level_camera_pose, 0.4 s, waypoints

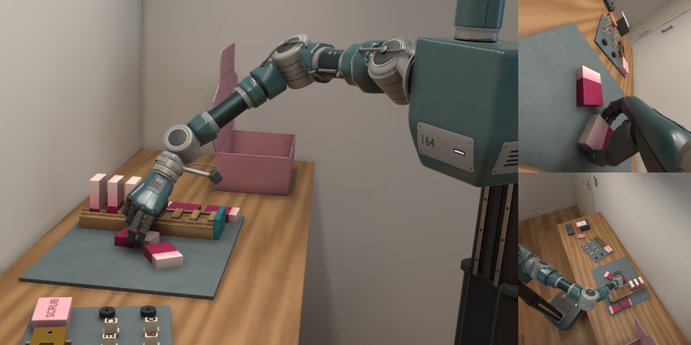R -228 561 1409, -34 94 8, -23 0 -97, 52, tips 15 5 125, 23 72 125, 6 71 124, -10 40 61, -21 40 55. Base. Camera 592, 1 28 96, 100 -5 0
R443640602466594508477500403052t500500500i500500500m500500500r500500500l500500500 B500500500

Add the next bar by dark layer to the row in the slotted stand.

R443641602466594508477500403037t500520499i499490498m500491498r500501497l500500498
